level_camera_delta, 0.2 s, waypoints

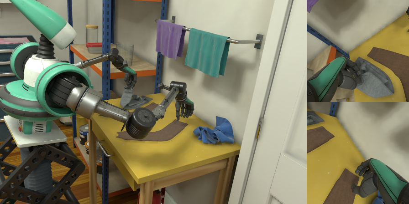R 189 603 1300, 0 100 0, 53 0 85, 36, tips 15 21 124, 21 72 125, 4 72 125, -12 73 122, -28 75 110. L -100 539 1534, 0 100 0, -82 0 -58, 0, tips 16 -44 122, 21 -58 125, 4 -56 124, -12 -53 122, -27 -55 109. Base. Camera 1515, 3 38 92, 100 -7 0

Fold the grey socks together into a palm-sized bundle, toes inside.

R500500500500500500499t500500500i500500500m500500500r500500500l500500500 L523513515501489500500t501492497i500507498m500501499r500500500l500500500 B500500500
